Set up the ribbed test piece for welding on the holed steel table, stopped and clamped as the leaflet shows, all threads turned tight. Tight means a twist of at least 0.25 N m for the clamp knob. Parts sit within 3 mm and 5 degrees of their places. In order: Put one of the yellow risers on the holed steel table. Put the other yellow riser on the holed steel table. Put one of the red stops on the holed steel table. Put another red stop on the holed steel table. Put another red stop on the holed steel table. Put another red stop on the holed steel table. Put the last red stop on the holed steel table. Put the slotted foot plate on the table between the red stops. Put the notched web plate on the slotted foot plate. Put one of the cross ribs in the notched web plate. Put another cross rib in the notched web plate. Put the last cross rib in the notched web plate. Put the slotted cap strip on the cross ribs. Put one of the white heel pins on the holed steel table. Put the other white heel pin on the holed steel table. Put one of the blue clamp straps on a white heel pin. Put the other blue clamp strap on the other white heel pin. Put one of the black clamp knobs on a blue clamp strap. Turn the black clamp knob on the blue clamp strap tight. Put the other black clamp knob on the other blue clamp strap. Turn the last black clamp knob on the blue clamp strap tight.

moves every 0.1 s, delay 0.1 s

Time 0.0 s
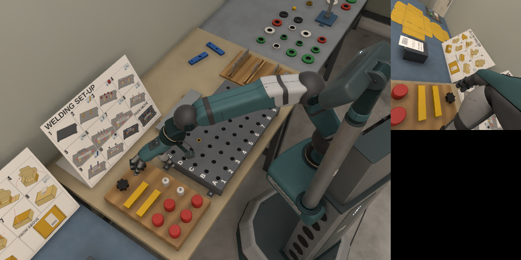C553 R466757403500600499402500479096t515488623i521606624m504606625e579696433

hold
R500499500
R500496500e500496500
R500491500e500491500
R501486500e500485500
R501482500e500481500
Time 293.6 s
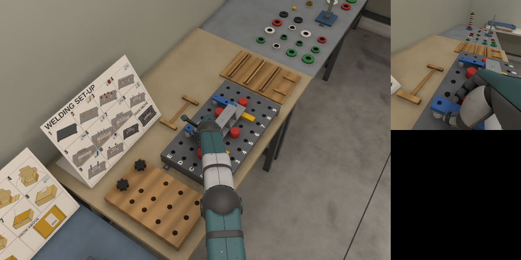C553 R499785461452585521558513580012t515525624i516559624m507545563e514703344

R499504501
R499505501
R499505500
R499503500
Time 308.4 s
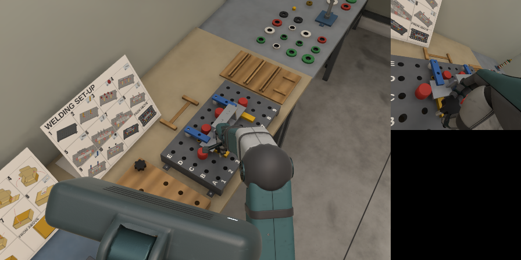C553 R524769435500600500492500600033t515522624i524569625m506570625e535655344

B543500494
B529500495
B514500497
hold
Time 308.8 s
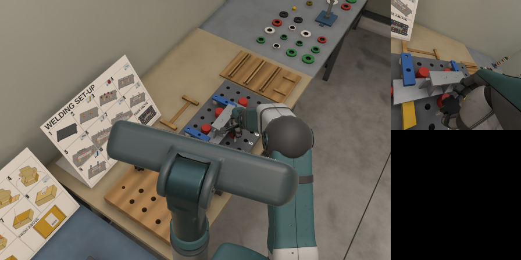C553 R538769452500600500494500600033t515522624i524570625m506570625e547655360

hold
hold
hold
hold
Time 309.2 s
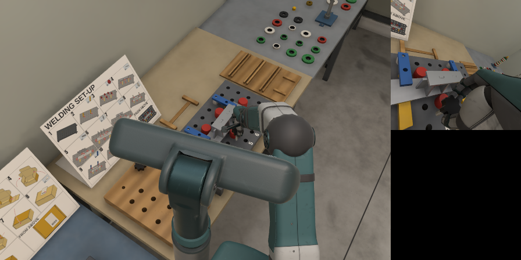C553 R538769451500600500494500600033t515522624i524570625m506570625e547655360

hold
hold
hold
R500484500t501521494
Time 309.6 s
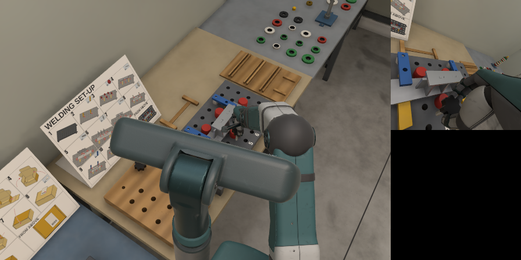C553 R538769451500600500494500600033t515522624i524570625m506570625e547655360

R496469500500499500500
R483465502500497500500
R467473505500494500500
R455482509499492500500
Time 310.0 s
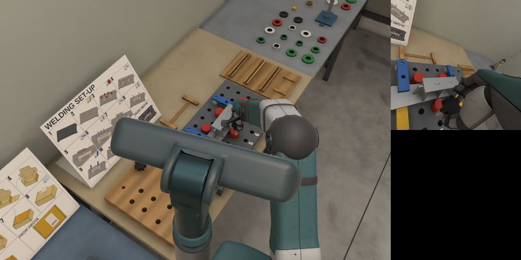C553 R535760451500600500492500600033t514522624i524569625m506570625e546650356

R449490510499492500500
R447497509500492501500
R449503508500492501500
R459516506500494500500
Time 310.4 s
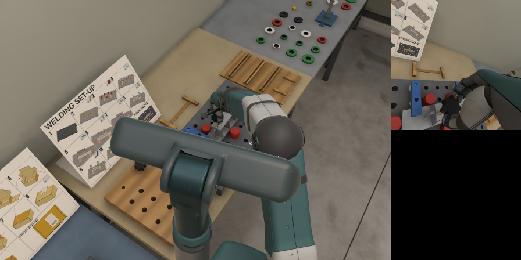C553 R513755456500600499480501598033t514522624i524569625m506570625e537654358

R471528505500496500500
R485531502
R494526500
R498515499
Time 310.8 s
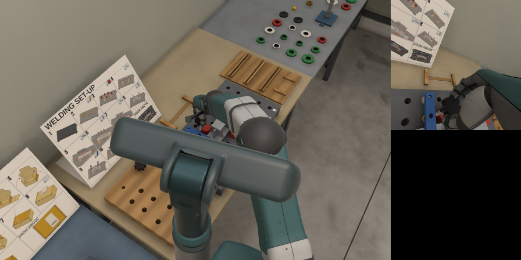C553 R503764458500600499474501597033t514522624i524569625m506570625e533660362

hold
R500501500
R501500500500500500500
hold
hold
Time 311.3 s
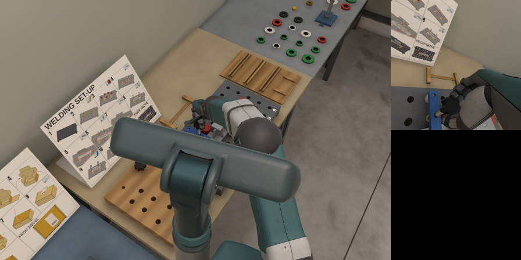C553 R503768458500600499474501597033t514522624i524569625m506570625e533662364

hold
R500501499
R500502498
R500504498501500500500
R500505499
R500506500
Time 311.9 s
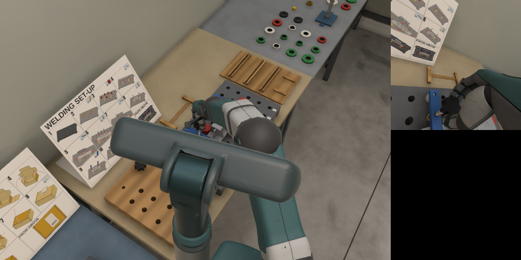C553 R503769457499600500474500597033t514522624i524569625m506570625e533662364

R500506500
R500505500
R500505499
R500505499
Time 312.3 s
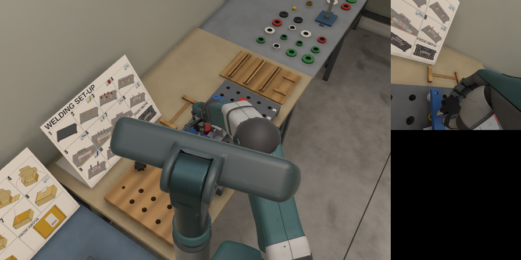C553 R503772457499600500474500597033t514522624i524569625m506570625e532664365

R500506499
R500506500
R500506500
R500506500
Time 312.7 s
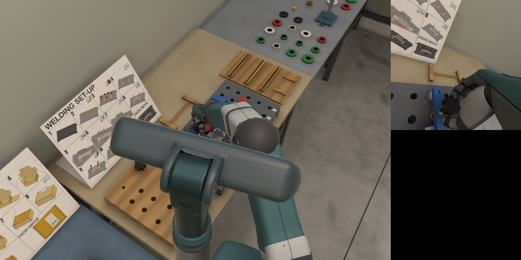C553 R503774457499600500474500597033t514522624i524569625m506570625e532665366

R500505500
R500505500
R500506500
R500506500
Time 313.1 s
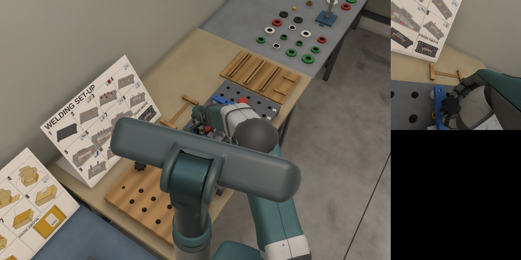C553 R503777457499600500474500597033t514522624i524569625m506570625e532666366

R500506500
R500504499
R501502500
hold
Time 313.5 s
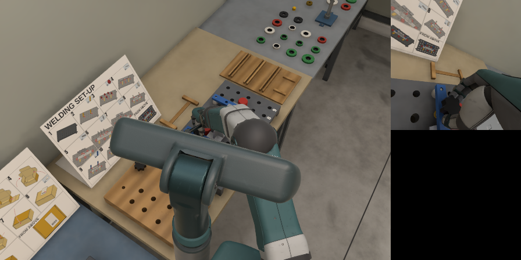C553 R502778457499600500474500597033t514522624i524569625m506570625e532667367

hold
R500500500
hold
R501500500500500500500
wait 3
Rt501511498i499494499m500495499
Rt499500500i500499500m500499500
Rt500498500i500502500m500502500
Rt500496500i500504500m500504500
Rt500490500i500511500m500512500
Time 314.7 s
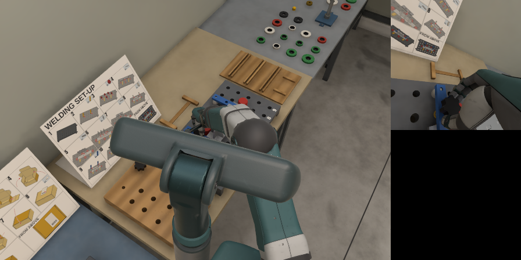C553 R503778457499600500474500597037t514519624i524571626m506571625e532667367

Rt500487500i500516500m500514500
R500500500t501492500i500511500m500510500
Ri500504500
hold
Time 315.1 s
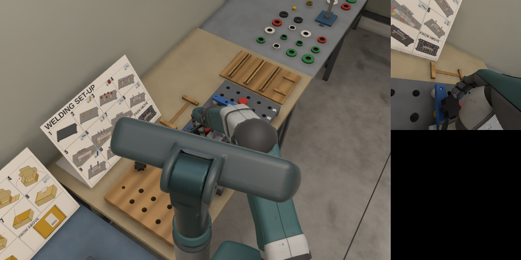C553 R503778457499600500474500597061t515509624i524585626m506584626e532667367

hold
R499500503
R498500509
R494501512500499499500
R488501509500498499500
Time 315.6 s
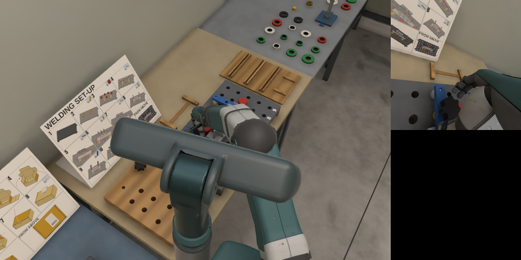C553 R502778460500600500474500597061t515509624i524585626m506584626e531669368

R483500507500497500500
R483499511501498500500t501505501
R489500516t502508501
R496500520t500511501
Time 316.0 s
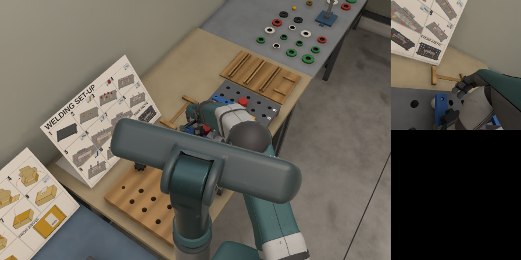C553 R496779463500600499471501596069t517501624i524585626m506584626e529674370

R504500519501501500500t496514501
R510500517501502500500t492515500
R516501511500503500500t487511500
R520502504500503500500t485504499
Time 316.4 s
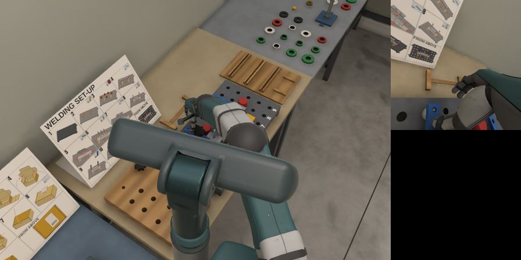C553 R497778469500600500473500596056t527513625i524585626m506584626e529677372

R519502495t487497500
R514501488501501500500t491492500
R509500485t495490500
R504500482500500500500t499491500
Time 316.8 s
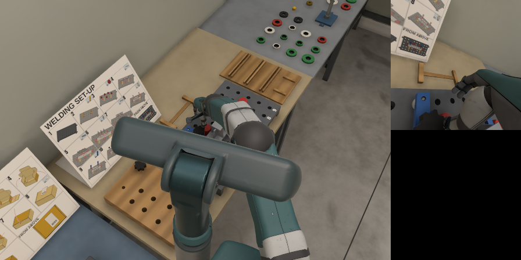C553 R505779468500600500477500597052t509518624i524585626m506584626e533674371

R496500483500498500500t502492500
R489500485500497500500t504494500
R485500490499497500500t506495500
R481500496499497500500t508497500
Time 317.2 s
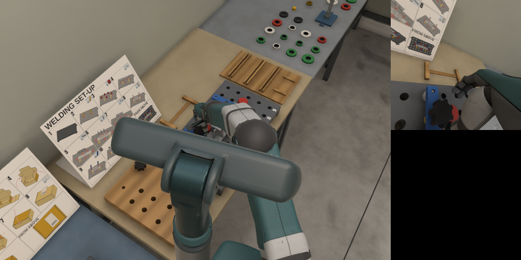C553 R503779462500600501474499597062t507507624i524585626m506584626e531670369

R482500503t509500500
R484500510500498500500t508504501
R489500516t506506500
R495500520t502508500
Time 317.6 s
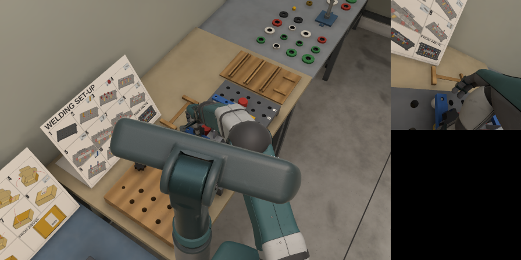C553 R496779463500600499471501596068t518501624i524585626m506584626e529674370

R504500520501502501500t498510500
R511499517501503501500t495511501
R516500511500503500500t490508501
R520501505500502500500t487503501
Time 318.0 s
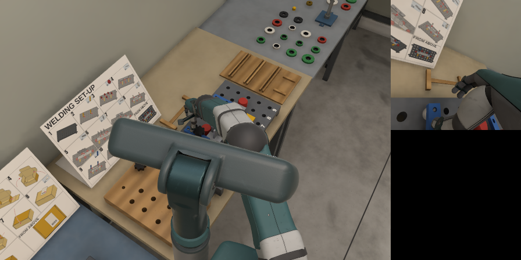C553 R498779470499600500474500596056t528514624i524585626m506584626e530678372

R520501497500502499500t485497500
R517502488t487491500
R509502483t491488500
R503501481t496487500
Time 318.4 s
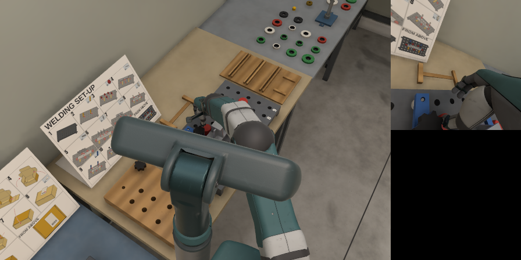C553 R506779468500600500476500597052t512517624i524585626m506584626e533674371

R496500483500499500500t500490500
R489500485500498500500t503493500
R484500490500497500500t504496500
R482500496500497500500t505499500
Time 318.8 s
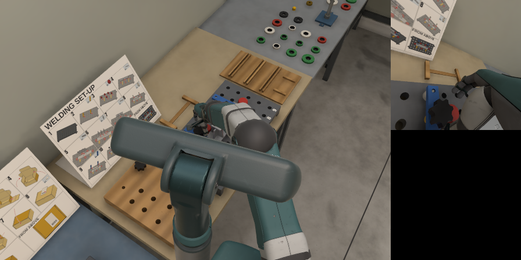C553 R503779462500600500474500597064t509505624i524585626m506584626e531670369

R483500503500498500500t506502500
R485500510500498500500t506504500
R489499516t505507500
R495500520500500500500t502509500
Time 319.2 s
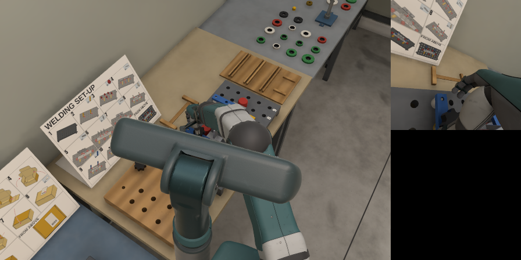C553 R497779462500600500471500596069t515501624i524585626m506584626e529673369

R504500520500502500500t497510500
R511500517501502500500t494510500
R517500511501503500500t492508501
R521501504500503500500t489503501
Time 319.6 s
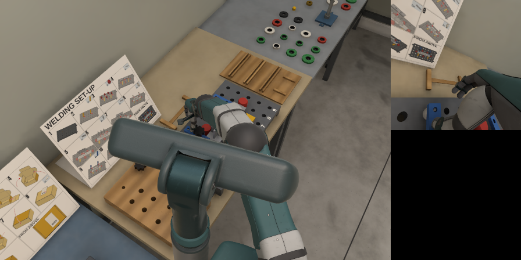C553 R497779470500600500473500596056t527514624i524585626m506584626e530678372

R520501496500502500500t488496501
R516502488500501499500t486491500
R510502483t488487500
R504502481t493486500
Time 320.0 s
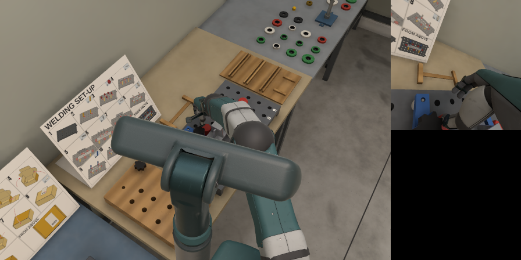C553 R505779469500600500477500597050t512519624i524585626m506584626e533674371

R497500482500499500500t498489500
R489500485500498500500t504495500
R488500490500498500500t507500501
R494500495t507503501
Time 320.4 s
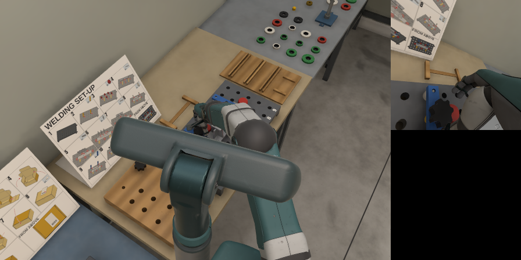C553 R504779462500600500475500597063t508506624i524585626m506584626e532671369

Rt507504501
R500500500500500500500t507505500
Rt507505500
Rt506506500
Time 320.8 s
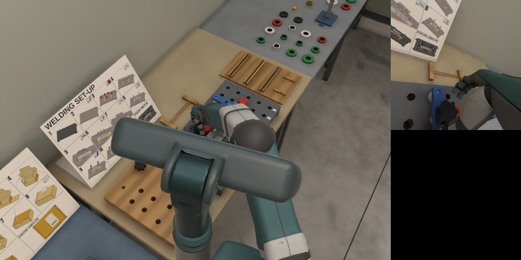C553 R502779461500600500474500596063t513506624i524585626m506584626e531670369

hold
Rt504507500
hold
Rt503508500
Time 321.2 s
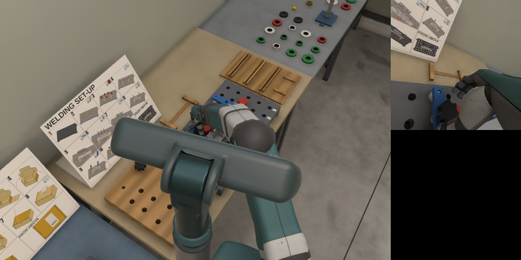C553 R502779461500600500474500596063t516507624i524585626m506584626e531670369

hold
Rt503508500
R500499501t502509500
hold
R494499502500499500500
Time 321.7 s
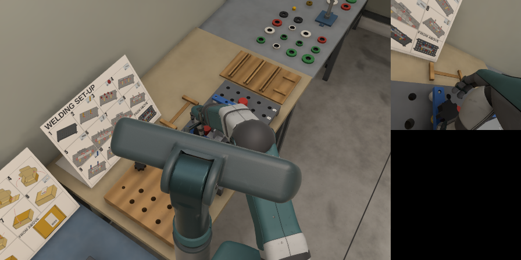C553 R502779460500600500474500596062t516508624i524585626m506584626e531670369

R486499504500498500500t502509500
R483499509500498500500
R485499514t501510499
R491499518t498511499
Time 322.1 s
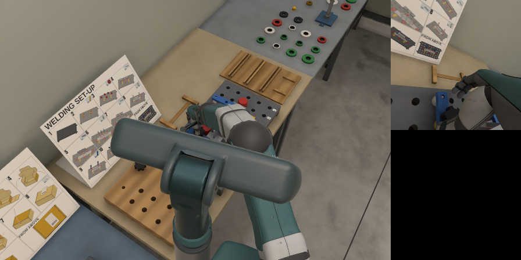C553 R497779462500600499471501596062t520507625i524585626m506584626e529673370

R498499520
R506499519501501500500t494507500
R513500515501502500500t492503500
R517501508501503500500t490499500
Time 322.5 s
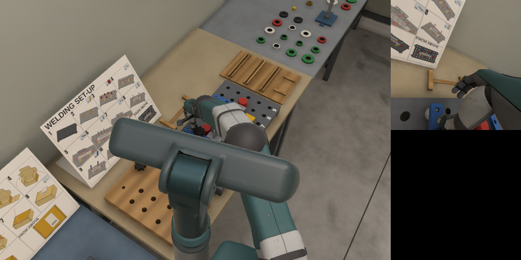C553 R496779469500600500472500596051t521519624i524585626m506584626e529678372

R520501502500503500500t491495500
R518501494t493492500
R515501488500501500500t496489501
R509501483t499488501
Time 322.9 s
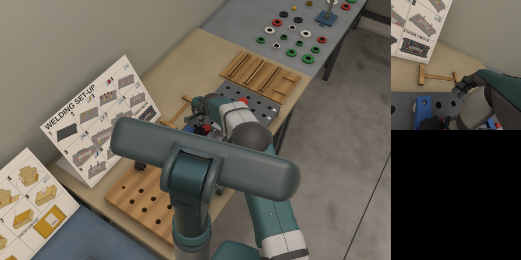C553 R504779470500600500476500597050t511520623i524585626m506584626e532675372

R503501481t502486501
R495501482500499500500t504488500
R489501485500498500500t507491500
R483500491500497500500t509495500
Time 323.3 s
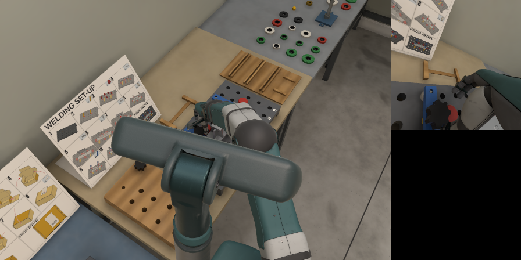C553 R504779463500600500475500597063t508506624i524585626m506584626e532671369

R482500498499497500500t508499500
R484500506499498500500t506502501
R486500512500498500500t504504501
R491500515t502506501
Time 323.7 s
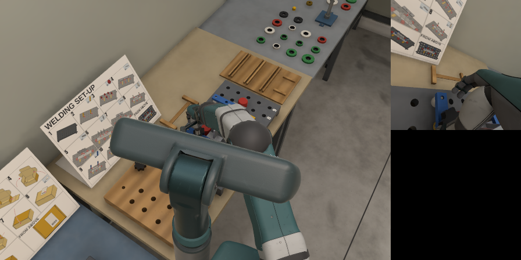C553 R498779462500600499472500596068t517501624i524585626m506584626e529672369

R497500518500501500500t500510500
R506500518t497511500
R513500516501502500500t495512500
R518500510501503500500t493509500
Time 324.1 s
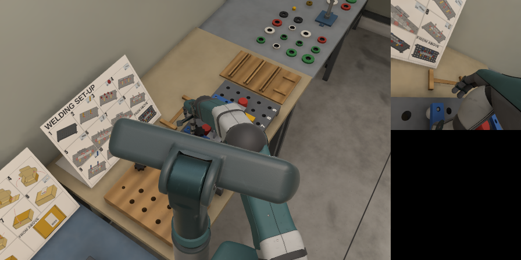C553 R496779469500600499472501596062t527508624i524585626m506584626e529678372

R522501502500503500500t489503500
R520501493500502500500t488497500
R514502486t486492500
R508502482t489488501
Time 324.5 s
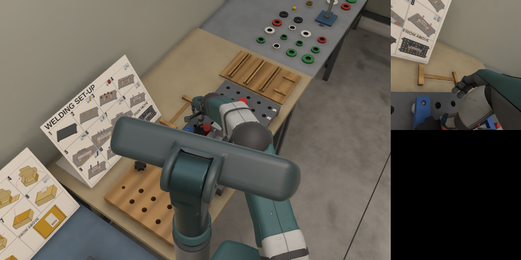C553 R504779470500600500476500597048t516522623i524585626m506584626e532676372

R502502480t494485501
R495501482500498500500t500486501
R488500485500497500500t503490500
R483499491500497500500t505494500
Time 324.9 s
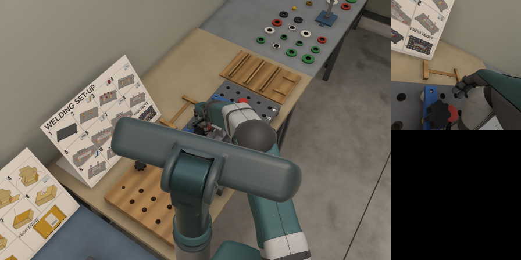C553 R504780463500600500475500597062t506507624i524585626m506584626e532671369

R481500497500497500500t507498500
R484501505t508502500
R486500511500499500500t507505501
R491499510500499500500t505508501
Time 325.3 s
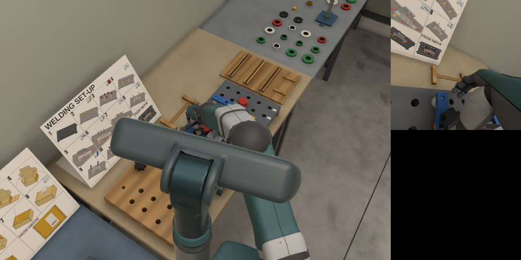C553 R497780462500600500471500596069t512500624i524585626m506584626e529672369

R496500506t502510500
Rt500511500
Rt498511500
Rt496510500
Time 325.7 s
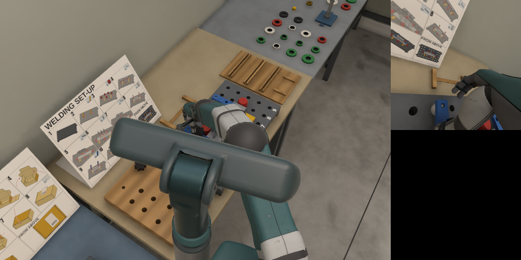C553 R495780464500600500470500596065t519505624i524585626m506584626e528674370

hold
Rt494508500
hold
R501499504t493505500
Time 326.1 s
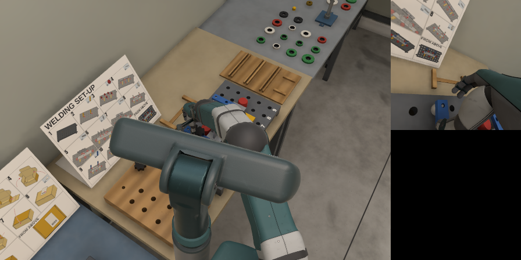C553 R495780464500600500471500596059t520511624i524585626m506584626e528674370

R502500510500501500500t492504499
R505500516t491503499
R510500517500502500500t489502499
R516500513500502500500t487499500
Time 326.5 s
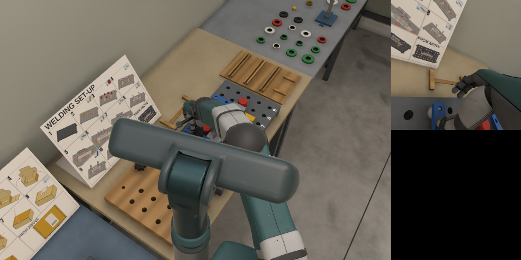C553 R495780468500600500472500596054t521515624i524585626m506584626e529678372

R519500505500502500500t486496500
R519502497500502500500t490492500
R516501491500502500500t495491500
R513501486t499490500
